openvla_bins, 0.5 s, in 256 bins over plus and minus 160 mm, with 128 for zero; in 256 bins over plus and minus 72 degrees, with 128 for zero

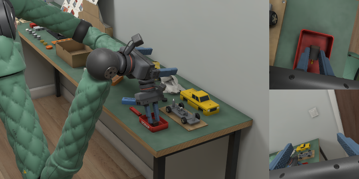R 75 -84 1322, 77 -8 63, 57 53 -63, 110. L 79 124 1847, 19 98 12, -86 22 -45, 23. Base. Camera 935, 0 -90 -43

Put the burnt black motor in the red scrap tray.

128 128 128 128 128 128 255 128 127 128 128 128 128 79 128 128 128
